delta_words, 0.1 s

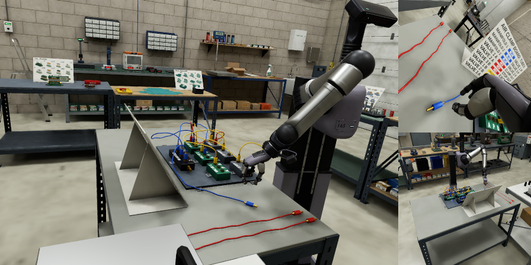R 210 412 845, 0 100 3, -100 0 0, 11, tips 13 23 104, 13 56 105, 5 37 62, -8 34 55. Base. Camera 503, 2 29 96, 100 -8 0

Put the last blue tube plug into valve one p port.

R right 2 down 2 near 1 tipaway 8 cw 20 tipright 2 open 1t500500500i500499500m500500500r500501500 B500500500
